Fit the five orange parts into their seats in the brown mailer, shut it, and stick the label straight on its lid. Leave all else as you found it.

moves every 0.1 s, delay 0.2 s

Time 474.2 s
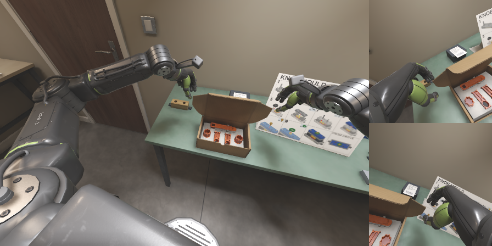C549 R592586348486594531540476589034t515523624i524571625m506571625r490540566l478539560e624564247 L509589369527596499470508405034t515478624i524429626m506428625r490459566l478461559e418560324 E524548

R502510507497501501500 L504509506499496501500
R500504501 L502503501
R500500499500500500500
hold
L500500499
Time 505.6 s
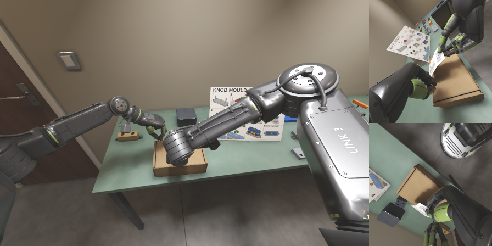C542 R498611339488537592504593463000t515541624i524553625m506552625r490543556l478542551e564535313 L474617354510599503405511471000t515459624i523450625m506450625r490459560l479460555e401567288 E495541

R498518498e497523505 L512502501
R499515499500501500500e499520504 L523505503
R501513498e497513502 L530506503
R502511497e497509501 L533505503
R501511495 L532507503501501501500
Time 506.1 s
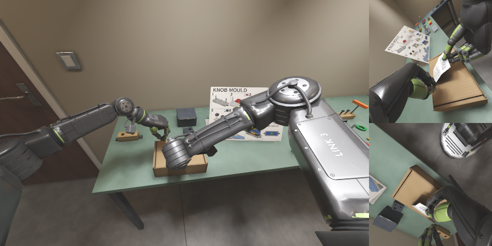C542 R497619339490537592504593463000t515541624i524553625m506552625r490543556l478542551e563544315 L479618355510599503405511471000t515459624i523450625m506450625r490459560l479460555e405568290 E495541

R501511494 L529507503
R501511494 L520513502
R501510494e502515501 L510517501e511507503
R500506496 L503517500
L501515499
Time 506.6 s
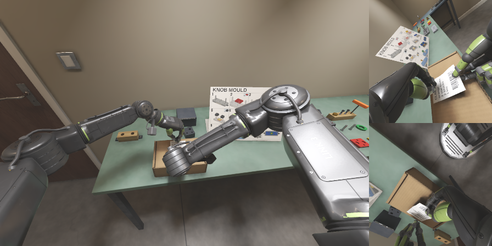C542 R497625337490537592504593463000t515541624i524553625m506552625r490543556l478542551e561548315 L494623357509600503405510472000t515459624i523450625m506450625r490459560l479460555e415570296 E495541

L500512498
L500508498
L500506498t501494498i499504498m500503498r500500501l500500501
Li499504499r500499500
Lt501487495i498507497m500507496l500500499
